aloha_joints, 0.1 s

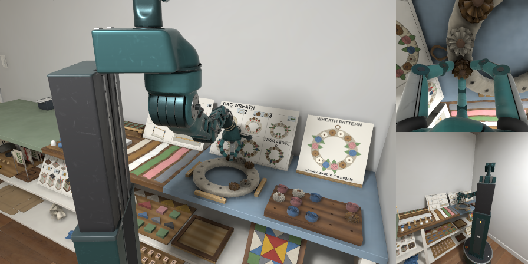R joints -72 53 40 -30 -66 -129, 316 560 918, 0 0 -100, -89 -45 0, 37, tips 0 -27 150, 24 14 151, -23 13 151. Torso joints 714. Base. Camera 119 -634 1535, 3 93 -38, 100 -3 0
[-1.256, 0.923, 0.698, -0.526, -1.144, -2.252, 0.25, 0.000, -0.027, 0.150, 0.024, 0.014, 0.151, -0.023, 0.013, 0.151, 0.714, 0.000, 0.000, 0.000]

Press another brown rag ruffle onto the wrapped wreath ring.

[-1.257, 0.923, 0.701, -0.527, -1.149, -2.254, 0.15, 0.000, 0.001, 0.136, -0.013, -0.007, 0.125, 0.014, -0.004, 0.126, 0.714, 0.000, 0.000, 0.000]
